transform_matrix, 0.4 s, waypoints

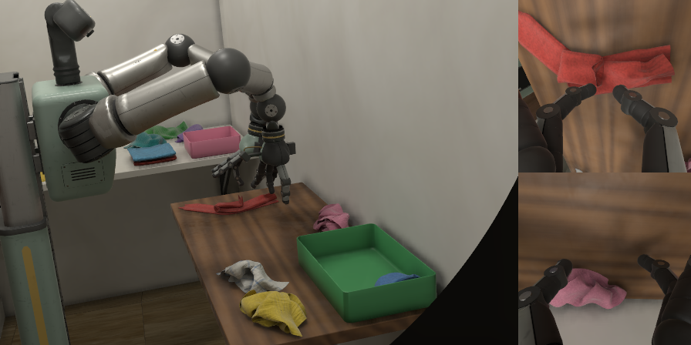R 545 -122 104, 0 1 -100, -6 100 1, 79, tips 0 -49 145, 23 101 131, 0 48 147, -23 101 131. L 527 111 78, -28 5 -96, 93 -21 -28, 19, tips 0 19 145, 23 -103 129, 0 -18 146, -23 -102 130. Base. Camera -3 -1859 686, 27 92 -27, 95 -30 -9
right matrix: -0.998 -0.061 -0.005 0.545 -0.061 0.998 0.009 -0.122 0.004 0.010 -1.000 0.104; gripper: 0.079; thumb: 0.000 -0.049 0.145; index: 0.023 0.101 0.131; middle: 0.000 0.048 0.147; ring: -0.023 0.101 0.131
left matrix: 0.218 0.935 -0.281 0.527 0.976 -0.213 0.050 0.111 -0.013 -0.285 -0.958 0.078; gripper: 0.019; thumb: 0.000 0.019 0.145; index: 0.023 -0.103 0.129; middle: 0.000 -0.018 0.146; ring: -0.023 -0.102 0.130
base: 0.000 0.000 0.000

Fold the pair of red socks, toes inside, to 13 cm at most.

right matrix: -0.998 -0.061 -0.004 0.545 -0.061 0.998 0.009 -0.122 0.004 0.009 -1.000 0.104; gripper: 0.080; index: 0.023 0.103 0.129; ring: -0.023 0.103 0.129
left matrix: 0.600 0.797 -0.073 0.403 0.800 -0.600 0.021 0.176 -0.027 -0.071 -0.997 0.088; ring: -0.023 -0.103 0.129
